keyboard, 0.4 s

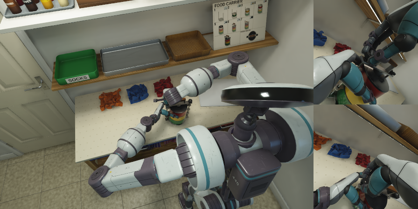R 47 1014 731, 0 100 -1, -1 1 100, 19, tips 22 37 153, 34 76 154, 9 76 154. L 104 1100 741, 96 26 14, 14 0 -99, 116, tips 21 10 153, 29 -128 154, 6 -125 155. Base. Camera 2036, -2 81 58, 100 2 0

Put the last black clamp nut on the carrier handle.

R> w1 e8 x15 L> x15
